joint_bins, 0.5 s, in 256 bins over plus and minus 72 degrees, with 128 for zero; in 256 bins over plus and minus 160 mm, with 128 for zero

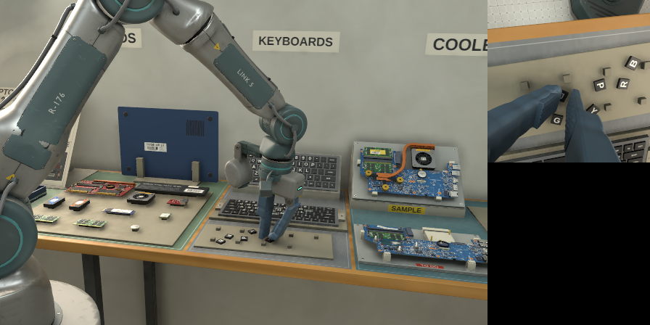R joints 23 27 106 8 50 -32, 510 -178 22, 0 11 -99, -5 99 11, 12. Torso joints 27. Base. Camera -217 -658 427, 77 58 -27, 60 -80 2

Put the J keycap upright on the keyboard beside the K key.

129 131 124 126 132 107 34 128 128 128 128
